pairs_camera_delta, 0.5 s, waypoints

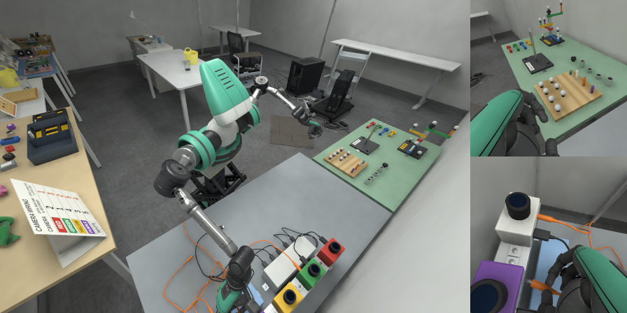R 14 493 615, 42 77 48, -87 50 -4, 1, tips 18 34 107, 20 55 109, 7 45 62, -10 43 56, -22 42 51. L 521 -115 1266, 21 94 28, -89 30 -35, 14, tips 17 -27 107, 17 -68 108, 6 -43 74, -10 -40 66, -21 -39 59. Base. Camera 1748, 2 -74 -68

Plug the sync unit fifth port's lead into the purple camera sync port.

R: position x=+0 y=-4 z=-1 rotation rx=+4.5 ry=-6.7 rz=-5.0 grip=-1 thumb thumb_x=+1 thumb_y=+9 thumb_z=-5 index index_x=+1 index_y=-8 index_z=-5 middle middle_x=+0 middle_y=+0 middle_z=+0 ring ring_x=+0 ring_y=+0 ring_z=+0 little little_x=+1 little_y=+0 little_z=+0 | L: grip=-1 thumb thumb_x=+0 thumb_y=+0 thumb_z=+0 index index_x=+0 index_y=+0 index_z=+0 middle middle_x=+0 middle_y=+0 middle_z=+0 ring ring_x=+0 ring_y=+0 ring_z=+0 little little_x=+0 little_y=+0 little_z=+0 | base forward=+0 left=+0 turn_left=+0.0
